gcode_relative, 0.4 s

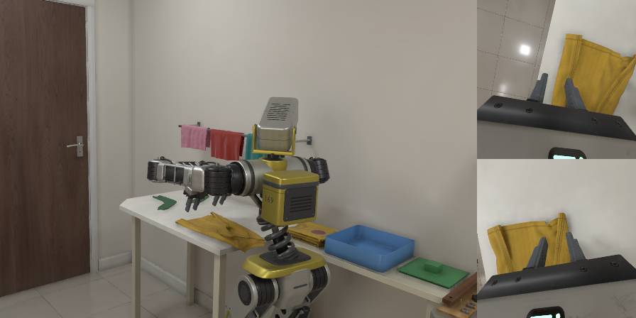R 639 -120 90, 45 11 -89, 22 -98 0, 37. L 535 79 111, 36 9 -93, 24 -97 0, 34. Base. Camera -1170 910 649, 84 -53 -16, -53 -85 4

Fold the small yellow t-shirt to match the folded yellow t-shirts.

T1 G91 G1 X35.1 Y-4.1 Z-38.7 A1.3 B-5.9 C-0.9 S41.7
